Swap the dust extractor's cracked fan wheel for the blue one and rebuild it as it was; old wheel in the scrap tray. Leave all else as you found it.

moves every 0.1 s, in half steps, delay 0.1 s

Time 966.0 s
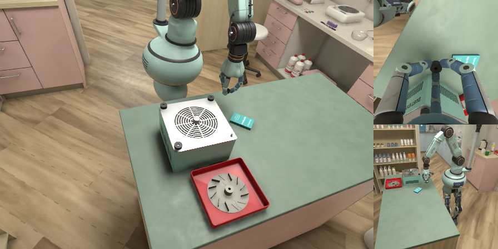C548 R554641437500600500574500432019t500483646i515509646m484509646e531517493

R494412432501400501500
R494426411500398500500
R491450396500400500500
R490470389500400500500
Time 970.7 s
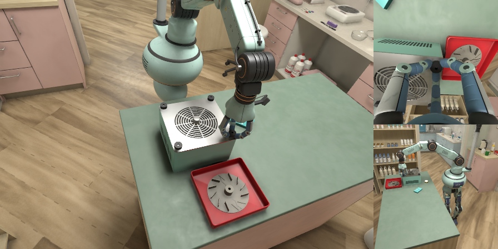C548 R548639371500600500469500405019t500483646i516509646m485509646e529554453

R501502499500612500500
R501502499499612499500
R501502499499612499500
R501502499500610500500
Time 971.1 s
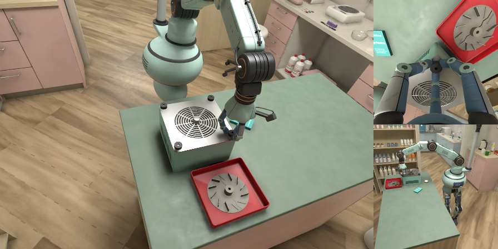C548 R548640371500600500409500459019t500483646i516509646m484509646e529554452

R501502499500614500500
R501502499500612500500
R501502499500612500500
R500502497500612500500t500509496i488494494m511493494
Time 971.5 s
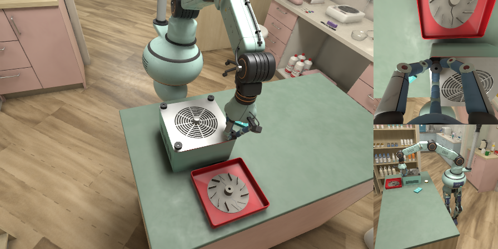C548 R548640370500600500408500540019t500483646i516509646m484509646e529554452

R499502499500612500500t500503499i496498499m504498499
R500502500500596500500t500499500i501500500m499500500
R500500500500518500500t500497500i503501500m497501500
R499498501500436500500t500496500i503502500m496502500
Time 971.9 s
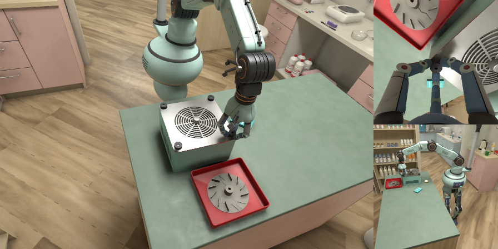C548 R548639370500600500443500582023t500482646i518510646m483510646e529554452

R499498501500396500500i503502500
R500498500500388500500m499501500
R500500500500388500500t500497500m499500500
R500500500500388500500m499500500
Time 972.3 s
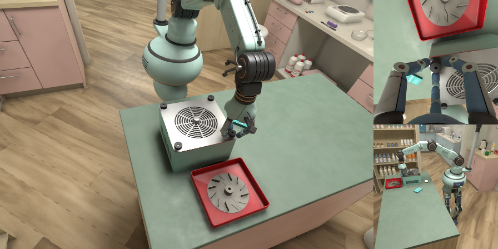C548 R548639370500600500401500517029t500478646i520512646m480511646e529554452

R500500500500388500500m499501500
R500500500500388500500t500499500
R500500500500388500500
R500500500500390500500i501501500
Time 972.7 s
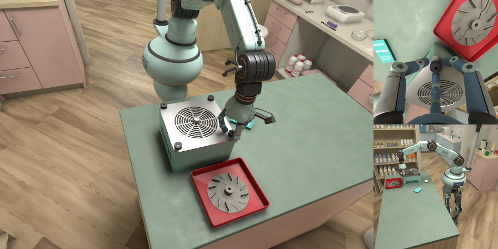C548 R548639371500600500422500437032t500476646i520512646m479512646e529554452

R500500500500390500500
R500500500500390500500
R500500500500388500500
R500500500500390500500
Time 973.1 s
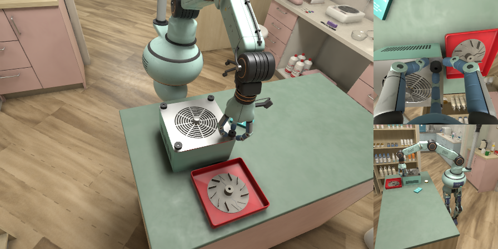C548 R548639371500600500494500400033t500476646i521513646m479512646e529554453

R500500500501390501500
R500500500501388501500
R501500499500388500500
R500500500500388500500
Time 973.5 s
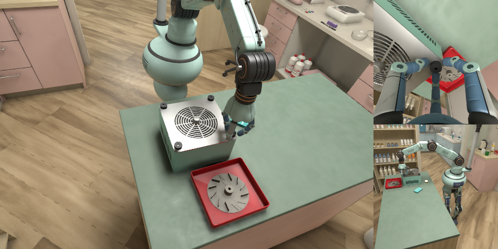C548 R548639370500600500570500428033t500476646i521513646m479512646e529554452

R500500500500390500500
R500500500500388500500
R499500499500388500500
R500500500500388500500
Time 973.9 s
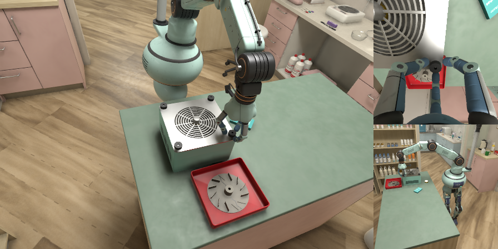C548 R548639370500600500600500502033t500476646i521513646m479512646e529554452

R500500500501388501500
R500500500500388500500
R500500500500388500500
R500500500500390500500t500504500i496498500m504498500
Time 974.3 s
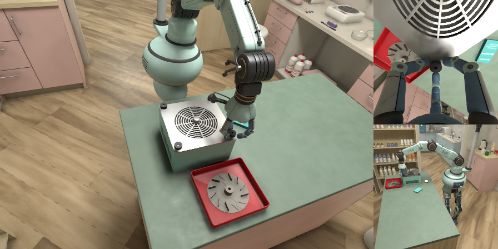C548 R548639370500600500565500576033t500476646i521513646m479512646e529554452

R500500500500390500500
R500500500500396500500t500504500i496498500
R500500500500436500500t500504500i496497500m504498500
R500500500500476500500t500504500i496497500m504498500
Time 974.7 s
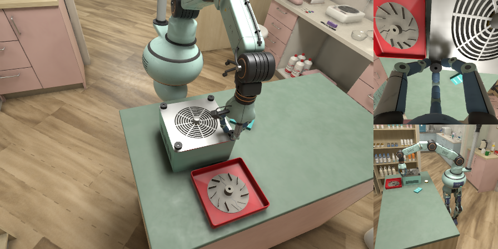C548 R548639370500600500502500600024t500481646i518511646m483510646e529554452

Rt500504500i501500500m504498500
Rt500502499i496498498m503498498
R500500500500508500500t500507497i490494495m509494495
R500502500500546500500t500508496i487492494m511493494
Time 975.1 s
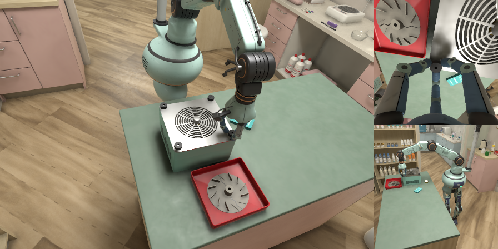C548 R548639370500600500506500600021t500482646i516510646m484510646e529554452

R500500500499588501500t500508496i489493494
R500500500500610500500
R500500500500610500500t500509496i488493494m511492494
R500500500500612500500t500511495i487493493m513492493
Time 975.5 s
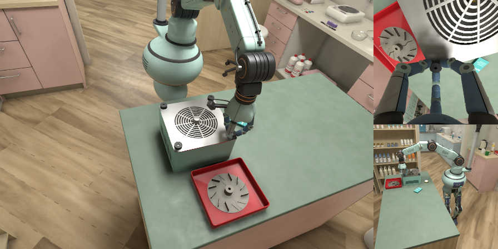C548 R548639370500600500569500573020t500482646i516509646m485509646e529554452

R500500500500610500500t500512494i485492492m514491492
R500500500500612500500
R500500500500610500500
R500500500500610500500m514490492
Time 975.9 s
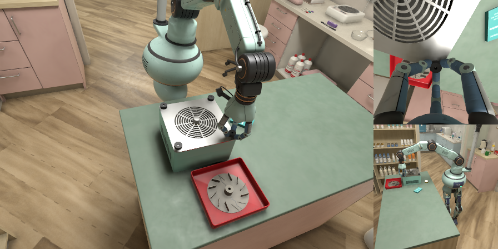C548 R548639370500600500600500500019t500483646i515509646m485509646e529554452

R500498500500614500500
R500498500500614500500
R500500500500612500500
R500500500500612500500
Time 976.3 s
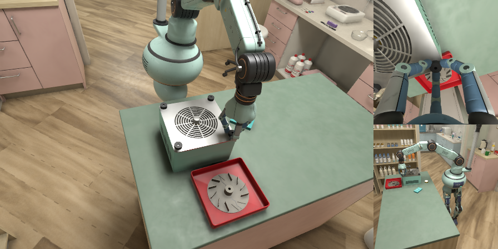C548 R548640370500600500559500419019t500482646i515509646m485509646e529554452

R501500501500614500500
R501500501499614499500
R500498500499612499500
R500498500500612500500
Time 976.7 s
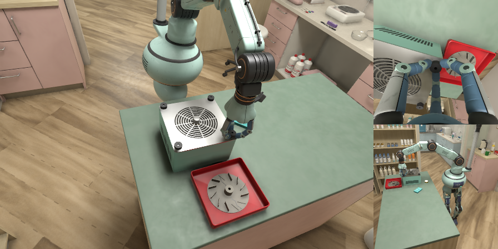C548 R548640370500600500479500402019t500482646i515509646m485509646e529554452

R500500500500610500500
R500500500500612500500
R500498500500612500500
R500498500500612500500
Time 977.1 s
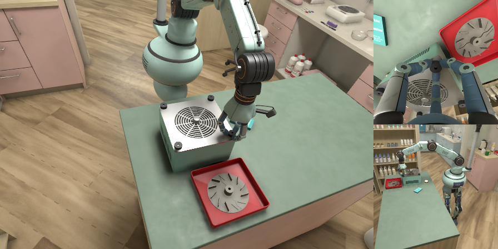C548 R548640370500600500419500442019t500482646i515509646m485509646e529554452

R500500500500610500500
R500500500499612501500
R500498500499612501500i486491492m513489491
R501498499500612500500
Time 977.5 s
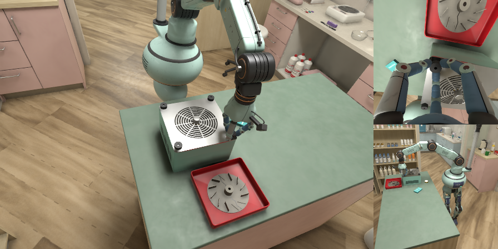C548 R548640370500600500405500530019t500482646i515509646m485509646e529554452

R501500499499612499500t500509496i489493495m510492494
R500500500499614499500t500503499i496498499m504497499
R500498500500596500500t500499500i501500500m500501500
R500500500500518500500t500497500i503502500m498502500
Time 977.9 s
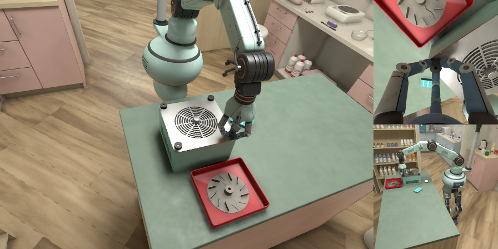C548 R548639370500600500446500584021t500481646i516510646m484510647e529554452

R500500500500436500500t500496500i504502500m496502500
R500500500500396500500
R500500500500390500500t500498500i502501500m497501500
R500500500500390500500t500498500m498501500
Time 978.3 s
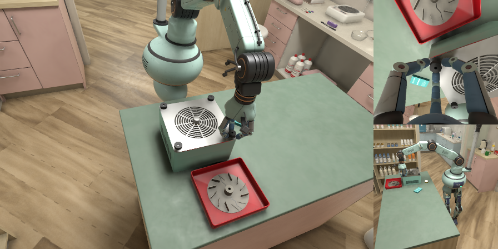C548 R548639370500600500407500536029t500478646i520511646m481512646e529554452

R500500500500388500500i501501500
R500500500500390500500
R500500500500390500500t500499500m499500500
R500500500500390500500i501500500
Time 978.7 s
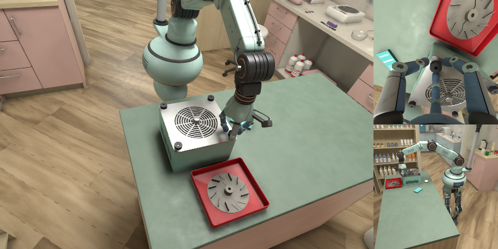C548 R548639370500600500410500455032t500476646i521512646m480512646e529554452

R500500500500388500500
R500500500500388500500
R500500500500388500500
R500500500500388500500
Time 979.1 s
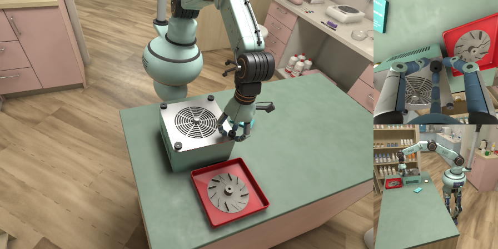C548 R548639370500600500473500404033t500476646i521512647m479512646e529554452

R500500500500388500500
R500500500500386500500
R500500500501386501500
R500500500500390503500
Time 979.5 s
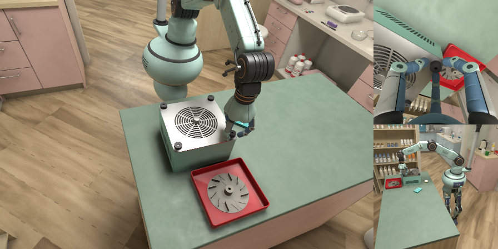C548 R548639370500600500553500415033t500476646i521512647m479512646e529554452

R500500500500390500500
R500500500500388500500
R500500500500386500500
R500500500500386500500
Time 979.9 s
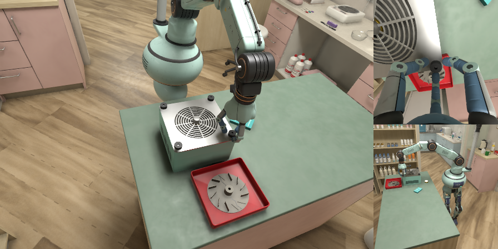C548 R548639370500600500598500482033t500476646i521512647m479512646e529554452

R500500500500388500500
R500500500500388500500
R500500500500390500500
R500500500500388500500
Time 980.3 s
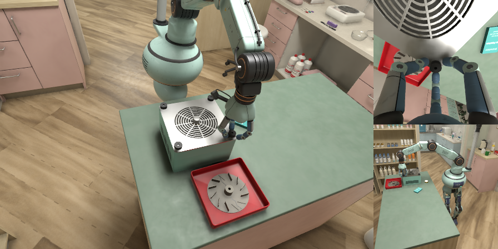C548 R548639370500600500580500560033t500476646i521512647m479512646e529554452

R500500500500388500500t500504500i496498500m504498500
R500500500500388500500
R500500500499396501500t500504500i496498500m504498500
R500500500499436501500t500504500i496498500m504498500
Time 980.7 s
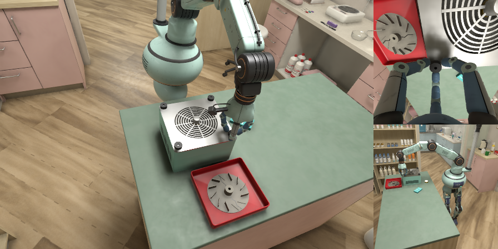C548 R548640370500600500510500599025t500479646i518510647m482510646e529554452

R500500500500478500500t500504500i496498500m504498500
Rt500502500i496497500m504497500
Rt500502499i496498498m503498498
R500500500500508500500t500507497i491494495m509494495
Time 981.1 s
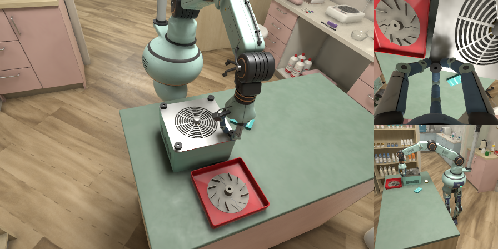C548 R548639370500600500500500600022t500481647i516510647m484509647e529554452

R501502499500546500500t500512494i485491491m515491491
R501500499500588500500t500513494i484491491m516491491
R500500500500608500500
R500500500500610500500
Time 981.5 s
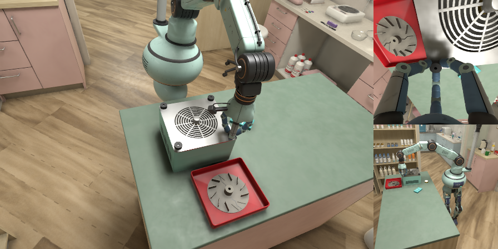C548 R548640370500600500552500586019t500482646i516509646m485510646e529554452

R500500500500612500500
R500500500500612500500m514490491
R500500500500610500500
R500500500500612500500
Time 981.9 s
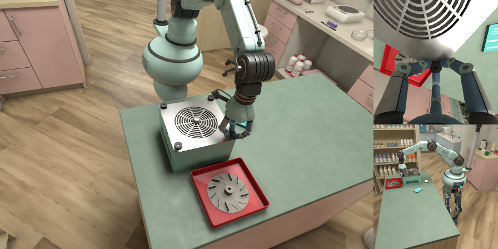C548 R548640370500600500600500509019t500482646i516509646m485509646e529554452

R500498500500612500500
R500498500500612500500
R500500500500612500500
R500500500500610500500
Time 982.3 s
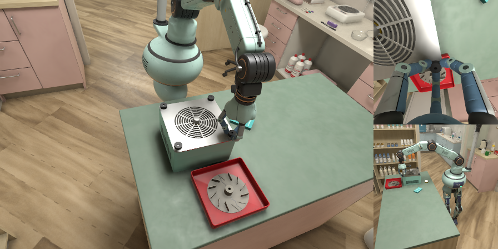C548 R548640370500600500580500440019t500482646i516508646m485509646e529554452

R500500500500610500500i483493491m514490492
R500500500499612499500
R500500500499612499500
R500498500500612500500
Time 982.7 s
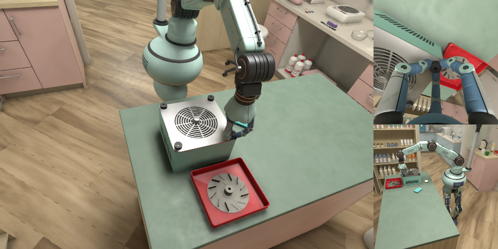C548 R548640370500600500510500401019t500482646i515509646m485509646e529554452

R500498500500612500500
R500500500500612500500
R500500500500612500500
R500498500500610500500
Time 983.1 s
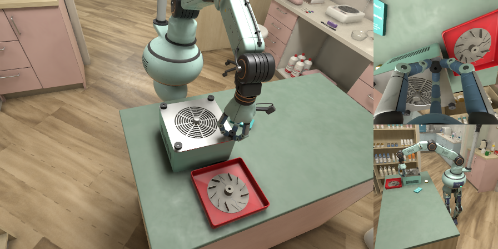C548 R548640370500600500433500426019t500482646i515509646m485509646e529555452

R500500500500612500500
R500500500500610500500
R501498501499612501500
R501500501499610501500
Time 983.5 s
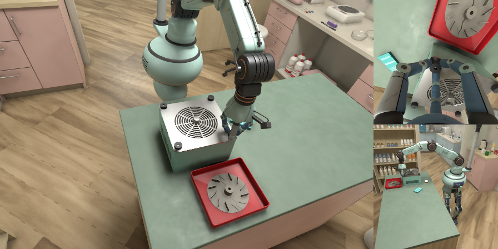C548 R548640370500600500401500510019t500482646i515509646m485509646e529554452

R501500501500612500500
R500498500499612499500t500508496i488494494m511492494
R500500500500610500500t500503499i496498498m504497498
R501500501500596500500t500499500i501501500m499501500
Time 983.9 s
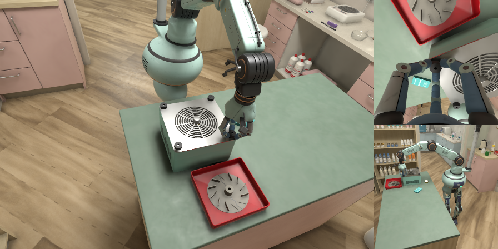C548 R548640370500600500433500574020t500482646i516509646m485509646e529554452

R500500500500520500500t500497500i502502500m497502500
R500500500500436500500t500495500i503502500m496502500
R500500500500396500500
R500500500500388500500t500498500i503501500m497501500
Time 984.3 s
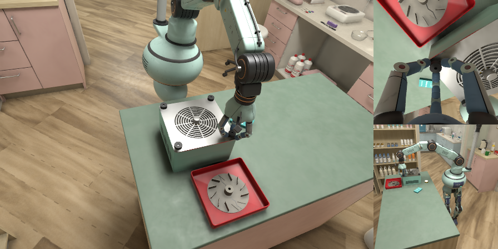C548 R548640370500600500416500555028t500477646i519511646m481511646e529554452

R500500500500388500500t500499500i502501500
R500500500500386500500t500499500
R500500500500388500500m499500500
R500500500500390500500
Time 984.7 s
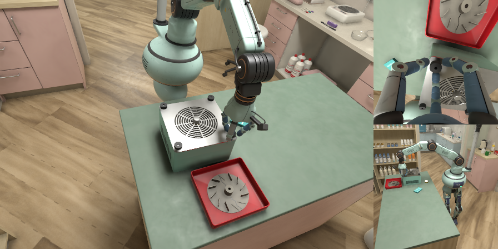C548 R548640370500600500403500475031t500476646i521512647m480512646e529554452

R500500500500390500500
R500500500500388500500
R500500500500388500500
R500500500500388500500
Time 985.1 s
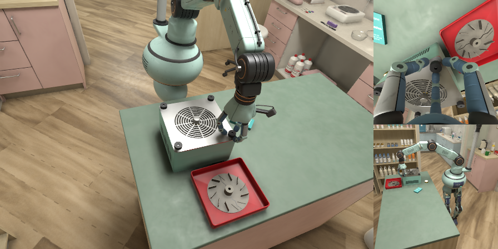C548 R548640370500600500453500412032t500476646i521512647m479512646e529554452

R500500500501388501500
R500500500501388501500
R500500500500388500500
R500500500500388500500
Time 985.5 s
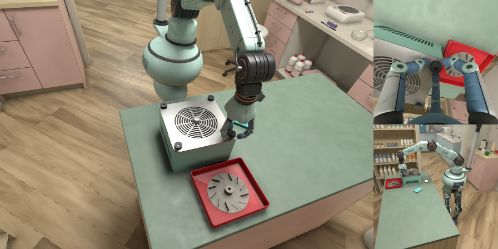C548 R548640370500600500534500406032t500476646i521512647m479512646e529554452

R500500500500390500500
R500500500500388500500
R500500500500388500500
R500500500501388501500
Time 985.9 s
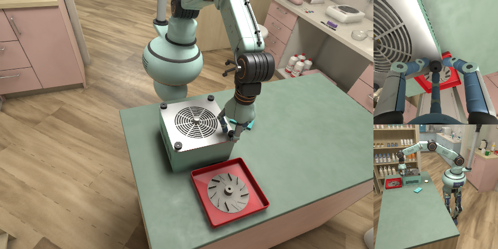C548 R548640370500600500593500462032t500476646i521512647m479512646e529554452

R500500500501390501500
R500500500500386500500
R500500500500390500500
R500500500500390500500
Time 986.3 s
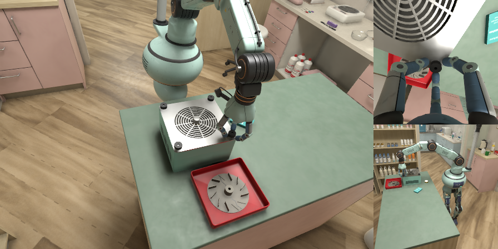C548 R548640370500600500590500543032t500476646i521512647m479512646e529554452

R500500500500388500500
R500500500500390500500t500504500i496497500m504498500
R500500500500390500500
R500500500500398500500t500504500m504498500
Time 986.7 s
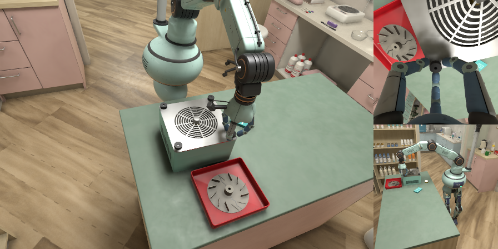C548 R548640370500600500519500598025t500479646i518510647m482510646e529554452

R500500500500434500500t500504500i496498500m504498500
Rt500504500i495498500m504498500
Rt500499500i495498500m500499500
Rt500503499i496497498m504498498
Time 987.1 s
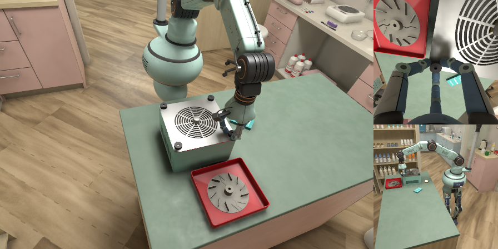C548 R548640370500600500500500600022t500481647i516509648m483509647e529554452

R500500500500508500500t500508496i490494494m511494494
R501500499500546500500t500510496i489493493m513494494
R501500499500588500500m512494494
R500500500500608500500i488495494
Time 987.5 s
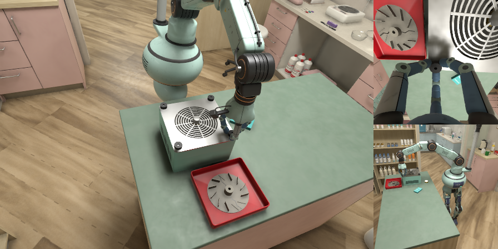C548 R548640370500600500534500594020t500482646i516507647m485510646e529554452

R500500500500610500500t500509496i486495493m511491494
R500500500500610500500t500510496i484494492m512490493
R500500500500612500500t500512495i482493491m514489492
R500498500500610500500
